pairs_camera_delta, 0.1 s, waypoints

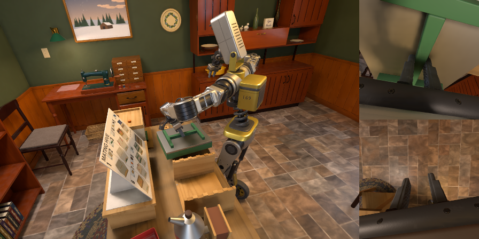R 282 -385 1703, -13 61 78, 90 -26 35, 34. L 14 88 1189, 41 70 58, -34 -47 82, 18. Base. Camera 826, -5 -86 -51

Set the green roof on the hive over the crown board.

R: position x=+0 y=+0 z=+0 rotation rx=-0.1 ry=-0.1 rz=+0.0 | L: position x=-15 y=-102 z=-3 rotation rx=-0.7 ry=-12.2 rz=-7.4 grip=-18 | base forward=+0 left=+0 turn_left=+0.0
